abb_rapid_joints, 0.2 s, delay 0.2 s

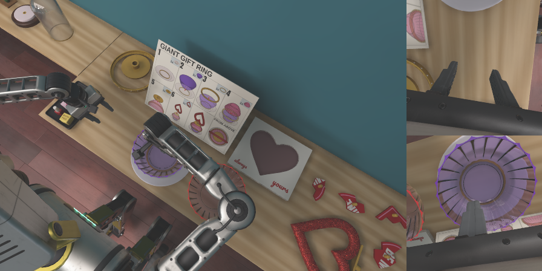R joints 100 18 -91 100 -80 89 -99, 396 -10 954, -1 2 -100, -2 100 2, 0. L joints 97 79 -95 125 -86 73 -59, 380 266 926, 19 -24 -95, -94 23 -24, 56. Torso joints 358. Base. Camera 242 -219 1741, 33 15 -93, 56 -83 6
T_ROB_R: MoveAbsJ [99.6,18.2,-91.4,99.8,-80.2,88.9,-99.5], vmax, fine, tool0;
T_ROB_R: g_MoveTo 0.0;
T_ROB_L: MoveAbsJ [97.1,78.6,-94.9,125.0,-85.9,73.3,-58.9], vmax, fine, tool0;
T_ROB_L: g_MoveTo 55.7;
Set_torso [358.1];
Set_base [0.0,0.0,0.0];

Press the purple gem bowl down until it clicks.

T_ROB_R: MoveAbsJ [91.2,12.0,-98.0,94.5,-89.1,82.1,-98.6], vmax, fine, tool0;
T_ROB_L: MoveAbsJ [96.4,84.0,-93.8,122.7,-88.0,77.3,-40.9], vmax, fine, tool0;
